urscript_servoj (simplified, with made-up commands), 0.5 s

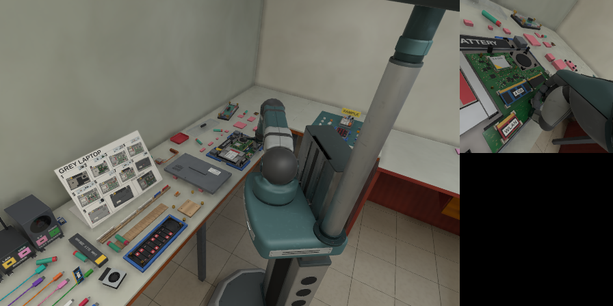R joints 99 80 62 -1 8, -37 -698 814, 8 -5 -100, -28 -96 3, 0, tips 18 38 103, 20 50 104, 7 43 73. Torso joints 771. Base. Camera 296 601 1737, -11 -80 -58, -99 10 5
servoj([1.7360, 1.4031, 1.0879, -0.0248, 0.1437])
rq_move(255)
set_thumb([0.018, 0.038, 0.103])
set_index([0.020, 0.050, 0.104])
set_middle([0.007, 0.043, 0.073])
set_torso([0.771])
set_base([0.000, 0.000, 0.0000])

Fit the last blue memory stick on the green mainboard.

servoj([1.7058, 1.1434, 1.4118, -0.0925, 0.2065])
rq_move(239)
set_thumb([0.018, 0.031, 0.106])
set_index([0.018, 0.062, 0.108])
set_middle([0.006, 0.043, 0.074])
set_base([0.000, 0.000, 0.0003])
